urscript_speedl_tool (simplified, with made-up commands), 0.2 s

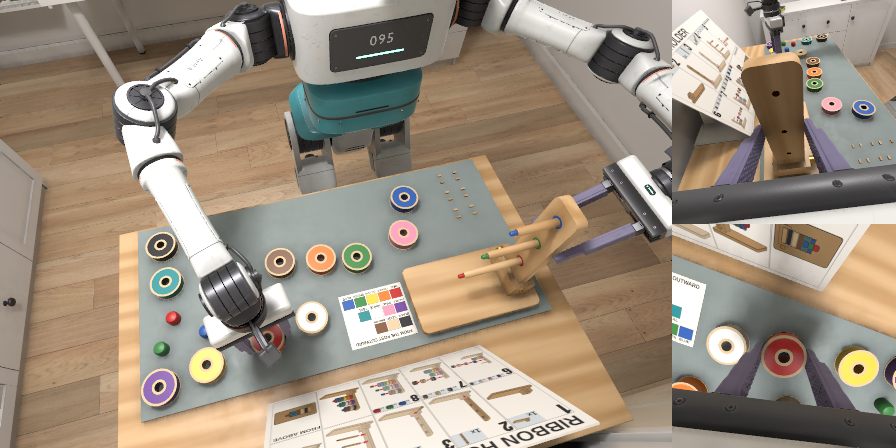R -132 749 169, 4 100 -1, -90 3 -44, 63. L 363 603 303, -79 57 -21, -25 0 97, 60. Base. Camera 799, -1 88 48, 100 1 0

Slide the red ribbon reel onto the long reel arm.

right: speedl(in_tool([0.043, -0.179, -0.096, 0.75, 0.42, -0.70]), a=5)
right: rq_move(150)
left: speedl(in_tool([0.000, 0.000, 0.000, 0.00, 0.00, 0.00]), a=5)
left: rq_move(156)
set_base([0.000, 0.000, 0.00])
